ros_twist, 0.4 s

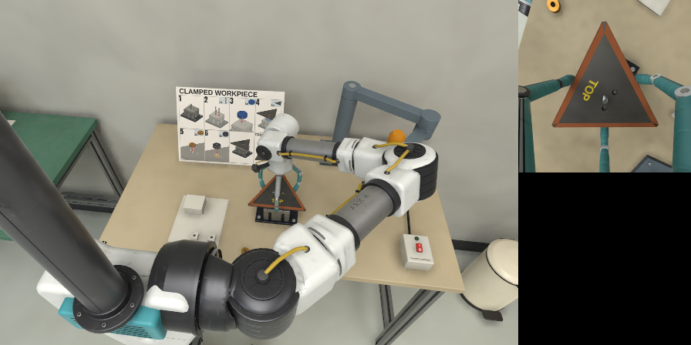R 533 -199 102, 0 0 -100, 100 -1 0, 109, tips 0 -61 199, 54 30 200, -52 30 199. Base. Camera -166 -232 1016, 65 9 -75, 13 -99 -1

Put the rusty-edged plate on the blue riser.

twist: {linear: {x: 0.001, y: 0.001, z: -0.018}, angular: {x: 0.00, y: 0.00, z: 0.00}}
gripper: {position: 0.094}
thumb: {thumb_x: 0.000, thumb_y: 0.000, thumb_z: 0.000}
index: {index_x: 0.000, index_y: 0.000, index_z: 0.000}
middle: {middle_x: 0.000, middle_y: 0.000, middle_z: 0.000}
cmd_vel: {linear: {x: 0.000, y: 0.000}, angular: {z: 0.000}}
